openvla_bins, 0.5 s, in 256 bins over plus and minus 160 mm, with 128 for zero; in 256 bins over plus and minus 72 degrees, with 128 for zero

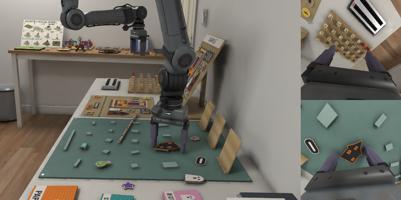R 55 136 919, -4 96 29, -94 -14 31, 82. L -70 -262 1641, -4 96 29, -53 -27 81, 94. Base. Camera 1214, 4 -96 -29

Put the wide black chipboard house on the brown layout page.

128 128 128 128 128 128 173 128 128 128 128 128 128 255 128 128 128
